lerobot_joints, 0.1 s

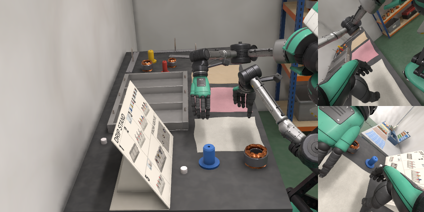R joints 78 54 -54 99 98 -76 -32, 529 -167 113, 0 0 -100, 32 95 0, 64, tips 15 8 125, 21 86 126, 4 87 125, -12 87 122, -27 89 109. L joints 70 10 -53 104 81 -91 -26, 373 -114 114, 0 0 -100, 30 95 0, 63, tips 14 -8 125, 21 -86 126, 4 -87 125, -12 -87 121, -28 -89 109. Torso joints 184. Base. Camera 998 1085 845, -20 -86 -46, -96 26 -7
{"right_j1.pos": 77.5, "right_j2.pos": 54.5, "right_j3.pos": -54.1, "right_j4.pos": 99.4, "right_j5.pos": 98.2, "right_j6.pos": -76.1, "right_j7.pos": -31.8, "right_grip.pos": 67, "right_thumb_x.pos": 15.0, "right_thumb_y.pos": 7.5, "right_thumb_z.pos": 124.7, "right_index_x.pos": 20.9, "right_index_y.pos": 86.1, "right_index_z.pos": 125.8, "right_middle_x.pos": 4.2, "right_middle_y.pos": 86.7, "right_middle_z.pos": 125.3, "right_ring_x.pos": -12.1, "right_ring_y.pos": 86.9, "right_ring_z.pos": 121.5, "right_little_x.pos": -27.3, "right_little_y.pos": 88.6, "right_little_z.pos": 109.1, "left_j1.pos": 70.0, "left_j2.pos": 9.7, "left_j3.pos": -53.2, "left_j4.pos": 104.5, "left_j5.pos": 80.8, "left_j6.pos": -91.0, "left_j7.pos": -25.9, "left_grip.pos": 66, "left_thumb_x.pos": 14.5, "left_thumb_y.pos": -8.0, "left_thumb_z.pos": 124.6, "left_index_x.pos": 20.8, "left_index_y.pos": -85.6, "left_index_z.pos": 125.8, "left_middle_x.pos": 4.2, "left_middle_y.pos": -86.5, "left_middle_z.pos": 125.2, "left_ring_x.pos": -12.2, "left_ring_y.pos": -87.0, "left_ring_z.pos": 121.4, "left_little_x.pos": -27.7, "left_little_y.pos": -89.1, "left_little_z.pos": 108.9, "t1.pos": 184.0, "forward.pos": 0.0, "left.pos": 0.0, "turn_left.pos": 0.0}

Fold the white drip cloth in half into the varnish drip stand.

{"right_j1.pos": 75.7, "right_j2.pos": 53.9, "right_j3.pos": -47.9, "right_j4.pos": 101.6, "right_j5.pos": 96.2, "right_j6.pos": -79.4, "right_j7.pos": -30.1, "right_grip.pos": 67, "right_thumb_x.pos": 15.1, "right_thumb_y.pos": 7.2, "right_thumb_z.pos": 124.7, "right_index_x.pos": 20.9, "right_index_y.pos": 86.0, "right_index_z.pos": 125.8, "right_middle_x.pos": 4.2, "right_middle_y.pos": 87.1, "right_middle_z.pos": 125.3, "right_ring_x.pos": -12.2, "right_ring_y.pos": 87.0, "right_ring_z.pos": 121.5, "right_little_x.pos": -27.3, "right_little_y.pos": 88.6, "right_little_z.pos": 109.0, "left_j1.pos": 71.8, "left_j2.pos": 9.0, "left_j3.pos": -52.3, "left_j4.pos": 106.2, "left_j5.pos": 80.5, "left_j6.pos": -92.4, "left_j7.pos": -23.9, "left_grip.pos": 66, "left_thumb_x.pos": 14.6, "left_thumb_y.pos": -7.7, "left_thumb_z.pos": 124.7, "left_index_x.pos": 20.8, "left_index_y.pos": -85.8, "left_index_z.pos": 125.8, "left_middle_x.pos": 4.2, "left_middle_y.pos": -86.2, "left_middle_z.pos": 125.9, "left_ring_x.pos": -12.2, "left_ring_y.pos": -86.9, "left_ring_z.pos": 121.4, "left_little_x.pos": -27.7, "left_little_y.pos": -88.8, "left_little_z.pos": 108.7, "t1.pos": 160.4, "forward.pos": -0.1, "left.pos": 0.0, "turn_left.pos": 0.0}
